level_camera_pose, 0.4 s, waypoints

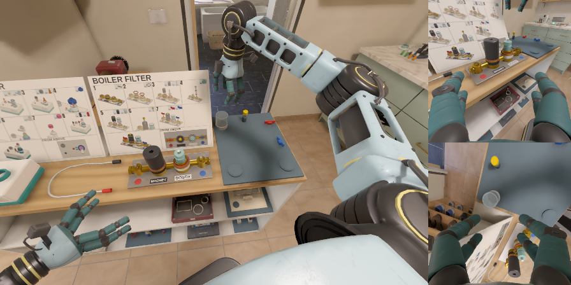R 42 325 515, -9 99 10, 46 13 -88, 62, tips 19 -39 131, 19 39 131, -19 39 131, -19 -39 131. L -279 445 148, 50 31 81, 85 0 -52, 112, tips 19 66 131, 19 -66 131, -19 -66 131, -19 66 131. Base. Head -27 49. Camera 544, 0 75 66, 100 0 0
R511581379491599510546513412062t500500500i500500500m500500500r500500500 L430611287550531581585500448112t500500500i500500500m500500500r500500500 B500500500 E500500

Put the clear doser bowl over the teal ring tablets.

R510607392500600500531501405062t500499499m500501500
